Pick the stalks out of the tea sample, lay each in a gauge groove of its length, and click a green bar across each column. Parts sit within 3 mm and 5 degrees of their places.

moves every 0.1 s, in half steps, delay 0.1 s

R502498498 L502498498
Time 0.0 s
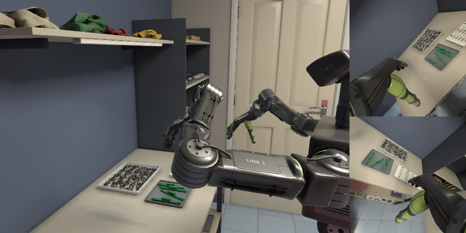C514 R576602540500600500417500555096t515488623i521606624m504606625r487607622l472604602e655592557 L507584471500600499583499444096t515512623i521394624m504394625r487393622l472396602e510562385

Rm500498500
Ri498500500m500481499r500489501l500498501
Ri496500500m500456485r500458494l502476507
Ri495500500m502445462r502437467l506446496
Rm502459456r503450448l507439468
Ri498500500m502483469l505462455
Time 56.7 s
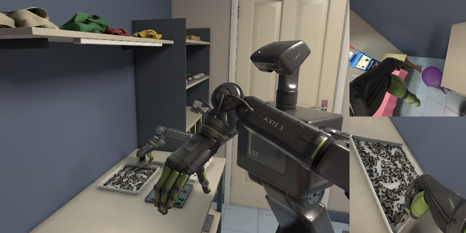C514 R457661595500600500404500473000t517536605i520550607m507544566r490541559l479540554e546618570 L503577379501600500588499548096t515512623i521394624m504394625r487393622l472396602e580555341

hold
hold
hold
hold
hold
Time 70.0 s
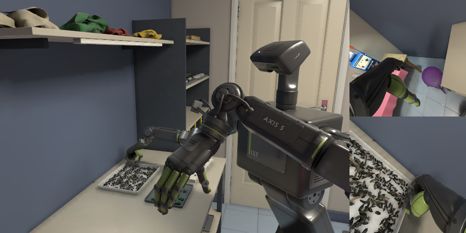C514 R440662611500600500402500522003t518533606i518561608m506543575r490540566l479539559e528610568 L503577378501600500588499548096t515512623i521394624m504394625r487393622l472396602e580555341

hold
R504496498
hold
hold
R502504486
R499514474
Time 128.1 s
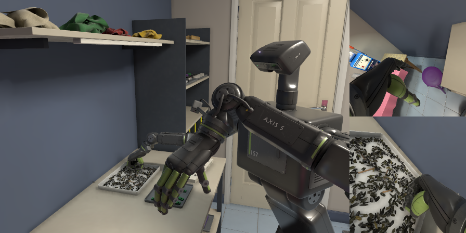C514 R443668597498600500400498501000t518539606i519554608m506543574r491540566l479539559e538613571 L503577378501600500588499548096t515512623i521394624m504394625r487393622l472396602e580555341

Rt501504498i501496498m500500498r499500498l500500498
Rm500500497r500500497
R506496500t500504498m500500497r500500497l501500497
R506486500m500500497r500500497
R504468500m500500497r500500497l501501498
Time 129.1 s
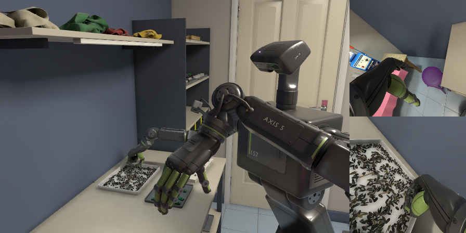C514 R444661597499600500400499501000t518539607i519553608m506543567r490540560l479540554e539610573 L503577378501600500588499548096t515512623i521394624m504394625r487393622l472396602e580555341

Rm500501499r499501499
hold
R502496498
R510490496
R526476493500504498500
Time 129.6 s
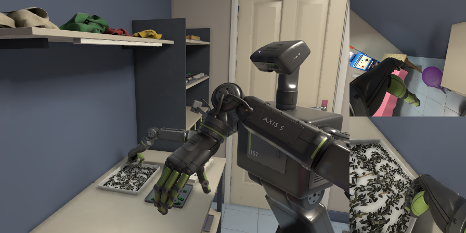C514 R444661597499600500400499501000t518539607i519553608m506544565r490541558l479541553e539610573 L503577379501600500588499548096t515512623i521394624m504394625r487393622l472396602e580555341

R550466489500510498500
R574464482500516500500
R593472477500520500500
R599484477500522500500
R601496475500522500500
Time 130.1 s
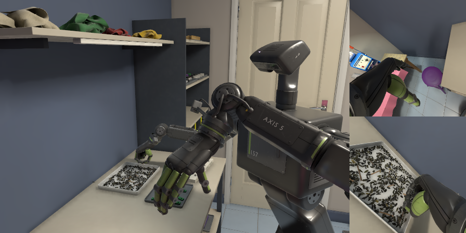C514 R462654593500600500401500514000t518539606i519553608m506544565r490541558l479541553e562615573 L503577378501600500588499548096t515512623i521394624m504394625r487393622l472396602e580555341

R599500475498520498500
R599500475498520498500
R599500475500520498500
R599500473500522500500
R599500473498522500500
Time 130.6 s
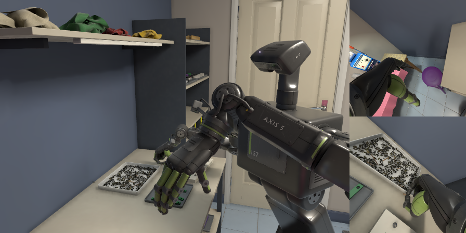C514 R486654587500600501405500531000t518539606i519553608m506544565r490541558l479541553e582620566 L503577379501600500588499548096t515512623i521394624m504394625r487393622l472396602e580555341

R597506475498520498500
R587518477498518498500
R568528482500514500500
R540534487500508500500
R518528493
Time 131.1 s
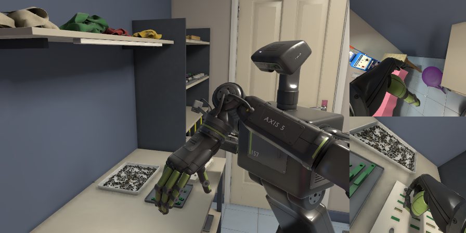C514 R509657581500600500412499548000t518539606i519553608m506544565r490541558l479541553e603622550 L504577378501600500588499548096t515512623i521394624m504394625r487393622l472396602e580555341

hold
hold
hold
hold
R500506500500498498500
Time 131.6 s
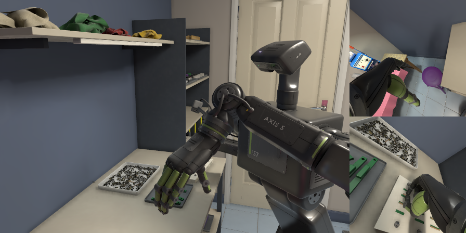C514 R511661581500600500413500549000t518539606i519553608m506544565r490541558l479541553e605623547 L503577379501600500588499548096t515512623i521394624m504394625r487393622l472396602e580555341

R500512502500496498500
R500514502
R502510500
R500504498
R500502496t500503498i500497498
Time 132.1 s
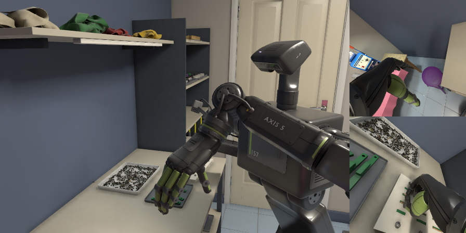C514 R511664581501600500412500547000t518539606i519553608m506544565r490541558l479541553e605623547 L503577379501600500588499548096t515512623i521394624m504394625r487393622l472396602e580555341

R500502496498498500500t500501500i500499500
Rt500499500i500501500
R500502500500500500500t500497500i500504500
Rt500494501i500506500
Rt500493502i499509501m500499503r500500502l500499502
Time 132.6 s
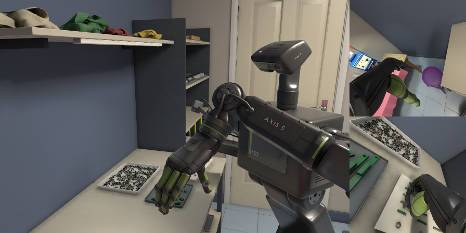C514 R511664581500600500412500547000t518537606i519554607m506544565r490541558l479541553e605623547 L503577378501600500588499548096t515512623i521394624m504394625r487393622l472396602e580555341

Rt500494501i499508501m500500506r500500504
Rt500495500i498506501m500500506l501498503
R502500500t500496500m500500505r500500503l501498503
R502494500t500499500m500500504r500499504l500500504
R502486502t500503499i500498499m500500502r500499503
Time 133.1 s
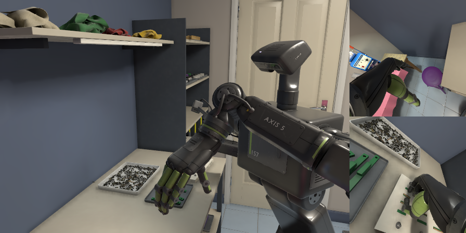C514 R511664581500600500412501547008t518530606i518564608m506543573r490541564l479538558e605623547 L503577378501600500588499548096t515512623i521394624m504394625r487393622l472396602e580555341

R506472512t500505498i501495498m500500497r500500499l500501499
R511464522r500500497
R508476516t500499501i500501501m500500502r500500501l501500501
Rt500500501i500500501m500500503r500500502l501500502
R502498500t500498501i500501501m500500503r500500503
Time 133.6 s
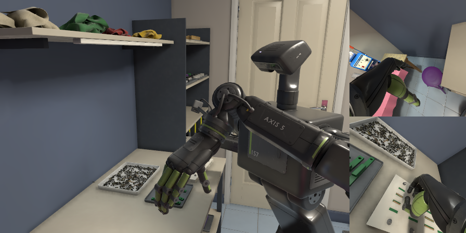C514 R513658584500600500411501547003t518534606i518561607m506543572r490540564l479539558e606620550 L503577379501600500588499548096t515512623i521394624m504394625r487393622l472396602e580555341

Rt500501499i500497499m500501500r500500501
R502498496t500499500i499500500m500500501
R511504478500496500500
R519512461500494502500i500501501
R515520468500494502500
R508526484
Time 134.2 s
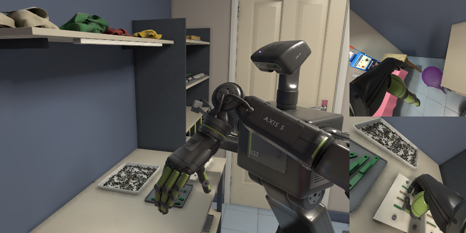C514 R515660580500600500410500545004t517533606i518560608m506543574r490540566l479539559e609620547 L503577379501600500588499548096t515512623i521394624m504394625r487393622l472396602e580555341

R502522494
R500512498
R500504500
hold
R498502502
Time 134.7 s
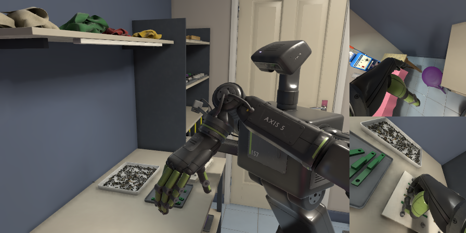C514 R516664578499600500410500543003t517533606i518560608m506543574r490540566l479539559e610621544 L503577378501600500588499548096t515512623i521394624m504394625r487393622l472396602e580555341

R494502504
Ri499501501
Ri499503501
R502496500
R504488504
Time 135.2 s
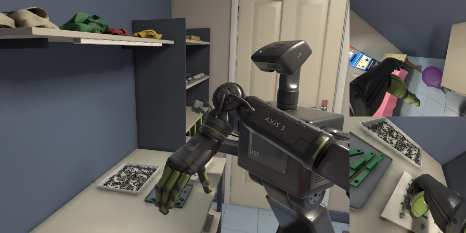C514 R515664578499600500410500543003t517533606i518559607m506543574r490540566l479539559e609621544 L504577378501600500588499548096t515512623i521394624m504394625r487393622l472396602e580555341

R513474524i499502501
R521464539i500500501
R517474530i500499500
hold
hold
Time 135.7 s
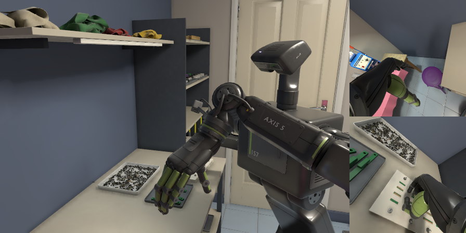C514 R518658584500600500410500543004t517533606i518561608m506543574r490540566l479539559e611617548 L503577379501600500588499548096t515512623i521394624m504394625r487393622l472396602e580555341

hold
hold
R482486493502502498500
R459474483502506498500
R435474474500510500500
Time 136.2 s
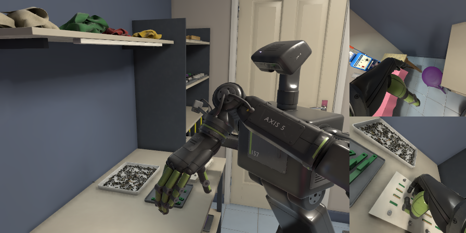C514 R516656583500600500410500544004t517533606i518561608m506543574r490540566l479539559e610617549 L504577378501600500588499548096t515512623i521394624m504394625r487393622l472396602e580555341

R417482466500512500500
R407490461500512500500
R405494461500512500500
R407496463500512500500
R407496461500512500500
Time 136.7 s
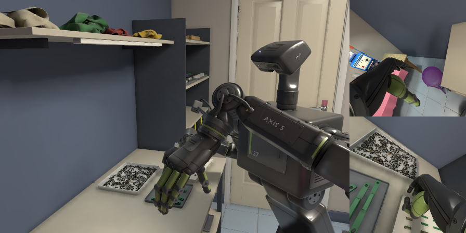C514 R490654573501600500416500555004t517533606i518561608m506543574r490540566l479539559e583628557 L503577379501600500588499548096t515512623i521394624m504394625r487393622l472396602e580555341

R407498461500512500500
R407498461500512500500e394512505
R411500461500512500500e398506501
R413504463502512500500e404504491
R421518466502512502500e417506480
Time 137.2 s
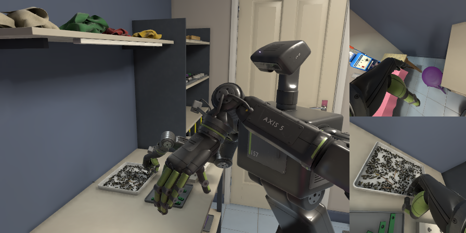C514 R467654563501600500423501564004t517533606i518561608m506543574r490540566l479539559e560632558 L503577379501600500588499548096t515512623i521394624m504394625r487393622l472396602e580555341

R433528470500510502500e435506476
R453532477500506502500
R472524485500504502500
R488514492
hold
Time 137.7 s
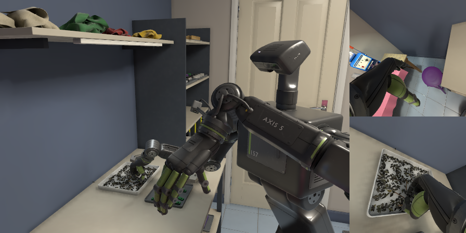C514 R453662558501600500428500569004t517533606i518561608m506543574r490540566l479539559e544633553 L503577378501600500588499548096t515512623i521394624m504394625r487393622l472396602e580555341

hold
R504498500
hold
hold
hold
R504496500
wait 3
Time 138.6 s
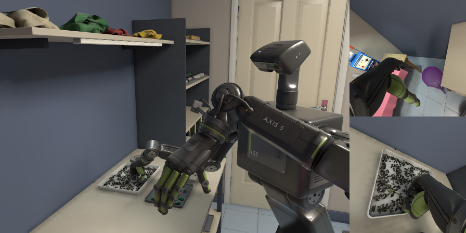C514 R453662558500600500428500569004t517533606i518561608m506543574r490540566l479539559e544633552 L503577378501600500588499548096t515512623i521394624m504394625r487393622l472396602e580555341

R494508490500504500500
R485520480498506500500
R483522480
R488520486500502502500
R494514492
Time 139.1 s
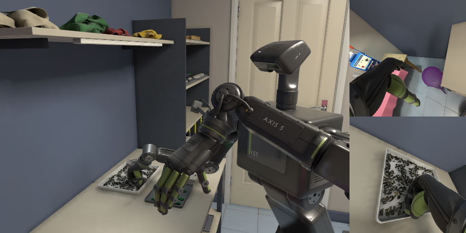C514 R450666555501600500430501571004t517533606i518561608m506543574r490540566l479539559e541634549 L503577378501600500588499548096t515512623i521394624m504394625r487393622l472396602e580555341

R500510494
R502504498
hold
hold
Rt500504500i501495500
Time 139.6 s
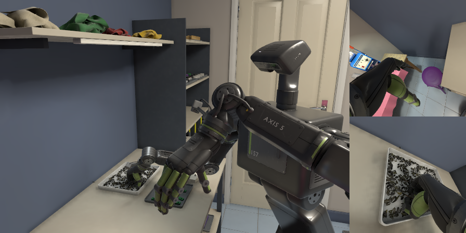C514 R449668554500600500430500571004t517533606i518561608m506543574r490540566l479539559e541635548 L503577378501600500588499548096t515512623i521394624m504394625r487393622l472396602e580555341

hold
hold
Rt500502500i500495500
hold
Rt500502500i500495500
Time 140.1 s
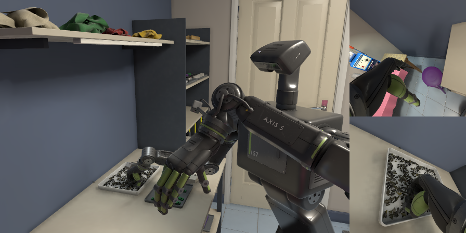C514 R449668554500600500430500571000t518537606i519555608m507543574r490540566l479539559e541635548 L503577378501600500588499548096t515512623i521394624m504394625r487393622l472396602e580555341

Ri501495500
Rt500503500
Rt500500499i500499500
R504496498t500503498i500496498m500500498r500500499l500500499
R504486498t501504498m500500497r500500497l500500497
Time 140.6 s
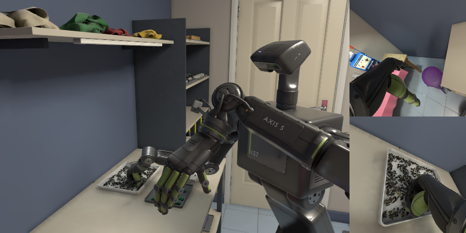C514 R449668554500600500430500571000t517538606i519553608m507543574r490540566l479539559e541635548 L503577378501600500588499548096t515512623i521394624m504394625r487393622l472396602e580555341

R502466498m500500497
R502454500m500500497r500500497
R502466500i501496497m500500497r500500497l501500498
R502486500m500500497l501501498
hold
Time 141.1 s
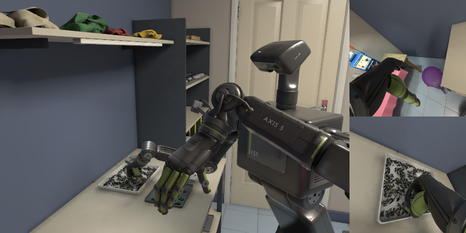C514 R449661554500600500430500571000t518538606i519552608m507543569r490540561l479540556e539634549 L503577378501600500588499548096t515512623i521394624m504394625r487393622l472396602e580555341

Rt500504498m500500497r500501498l500501498
hold
hold
Rm500501499r500501499
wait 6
R520478511500498500500
